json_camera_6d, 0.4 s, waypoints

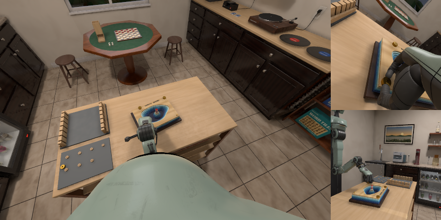R -134 136 813, -2 57 82, -20 -81 55, 8, tips 22 37 128, 24 75 130, 8 53 79, -13 50 71. Base. Camera 796, 0 -59 -80
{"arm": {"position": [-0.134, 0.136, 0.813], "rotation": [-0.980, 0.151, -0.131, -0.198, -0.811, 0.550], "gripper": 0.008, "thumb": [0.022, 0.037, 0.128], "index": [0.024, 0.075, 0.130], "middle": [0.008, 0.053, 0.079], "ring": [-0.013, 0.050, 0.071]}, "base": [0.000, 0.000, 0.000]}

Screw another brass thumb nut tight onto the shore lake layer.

{"arm": {"position": [-0.134, 0.137, 0.813], "rotation": [-0.980, -0.194, 0.035, 0.181, -0.813, 0.553], "gripper": 0.000, "thumb": [0.023, 0.046, 0.125], "index": [0.025, 0.067, 0.127], "middle": [0.008, 0.054, 0.076], "ring": [-0.013, 0.050, 0.069]}, "base": [0.000, 0.000, 0.000]}
